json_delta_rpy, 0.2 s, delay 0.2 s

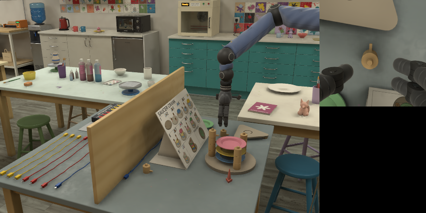R 649 -341 97, 0 1 -100, -11 99 1, 56, tips 0 -40 176, 15 38 178, -15 39 178. Base. Camera 311 1338 786, 37 -86 -34, -92 -39 -2

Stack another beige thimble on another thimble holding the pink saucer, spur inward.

{"arm": {"position": {"x": 0.4, "y": -2.3, "z": -11.5}, "grip": 0.32, "thumb": {"thumb_x": 0.0, "thumb_y": 4.1, "thumb_z": 0.0}, "index": {"index_x": 0.0, "index_y": -5.8, "index_z": 0.1}, "middle": {"middle_x": 0.0, "middle_y": -5.1, "middle_z": 0.1}}}
